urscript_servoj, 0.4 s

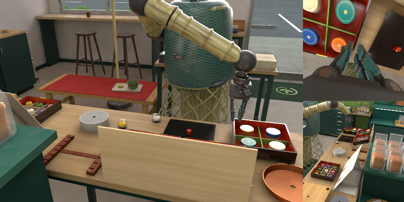R joints 115 -20 70 92 -65 -63 82, 450 420 947, 0 0 -100, 35 -94 0, 15. Torso joints 645. Base. Camera 1440 684 1460, -74 -52 -42, -57 82 -1
servoj([2.0073, -0.3495, 1.2303, 1.6122, -1.1358, -1.1027, 1.4312])
rq_move(220)
set_torso([0.645])
set_base([0.000, 0.000, 0.0000])

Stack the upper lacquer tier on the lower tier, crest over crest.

servoj([2.0079, -0.3432, 1.2318, 1.6155, -1.1357, -1.1046, 1.4278])
set_torso([0.636])
